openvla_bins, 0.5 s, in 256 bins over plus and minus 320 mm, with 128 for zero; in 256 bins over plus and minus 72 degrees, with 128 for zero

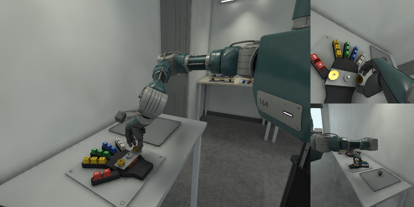R -75 161 578, 4 95 30, -63 -21 75, 33, tips 15 23 124, 24 71 126, 6 71 126, -10 40 66, -22 39 59. Base. Camera 407, -3 -95 -31

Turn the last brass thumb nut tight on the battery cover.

128 126 127 123 33 92 86 128 128 128 128 128 128 128 128 128 128 128 128 128 128 128 128 128 128
